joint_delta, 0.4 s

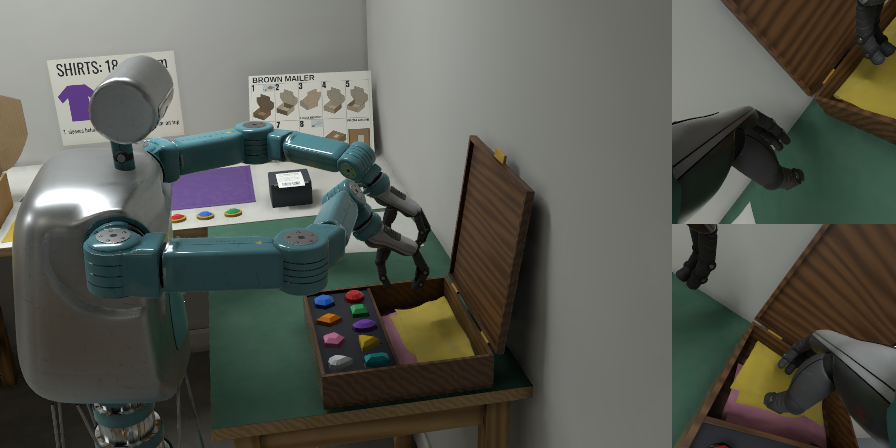R joints 95 10 -89 81 47 -87 88, 602 -20 108, 3 0 -100, 97 -26 3, 42, tips 15 19 124, 21 75 125, 4 76 125. L joints 95 34 -88 80 65 -57 37, 654 166 108, 1 0 -100, -97 26 -1, 42, tips 15 -18 125, 21 -75 126, 4 -75 125. Torso joints 269. Base. Camera 281 -1444 899, 12 90 -41, 99 -15 -5

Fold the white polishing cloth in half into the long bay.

R500494499494500499499501t500500500i500500500m500500500 L499504501501502503497501t500499500i500500500m500501500 B502513506
